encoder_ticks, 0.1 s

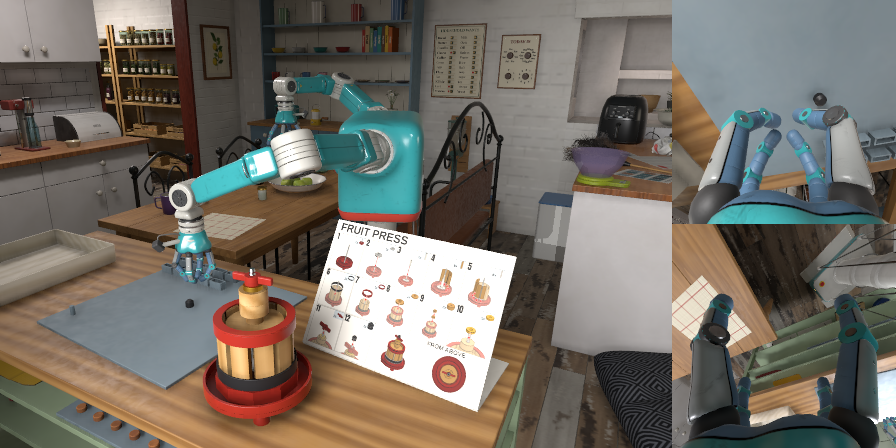R joints 103 78 -82 115 -67 90 147, 394 -280 319, 0 0 -100, 0 100 0, 126, tips 0 -73 123, 72 0 123, 0 72 123, -72 0 123. L joints 68 89 -87 89 -80 67 18, 425 543 114, 0 1 -100, 99 11 1, 22, tips 0 22 121, 14 0 119, 0 -13 119, -14 0 119. Torso joints 514. Base. Camera -94 1620 632, 15 -94 -31, -99 -15 0
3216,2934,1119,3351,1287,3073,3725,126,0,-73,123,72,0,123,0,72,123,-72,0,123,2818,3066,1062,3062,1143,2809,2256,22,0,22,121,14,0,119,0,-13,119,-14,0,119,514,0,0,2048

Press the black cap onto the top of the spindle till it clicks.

3216,2933,1119,3351,1287,3074,3725,126,0,-73,123,72,0,123,0,72,123,-72,0,123,2813,2978,1059,3019,1122,2792,2350,13,0,19,120,14,0,119,0,-14,119,-14,0,119,514,0,0,2048
